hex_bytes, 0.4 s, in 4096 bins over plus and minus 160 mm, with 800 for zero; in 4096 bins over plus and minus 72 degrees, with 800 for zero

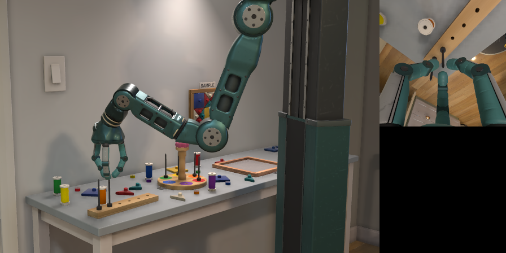R -238 362 1479, 0 100 0, 85 0 -52, 16, tips 0 -16 152, 14 8 152, -14 8 152. Base. Camera 481, 0 15 99, 100 -1 0

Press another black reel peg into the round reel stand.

7FD8018E7800800800F148008348007CA7E98008317D2801800800800
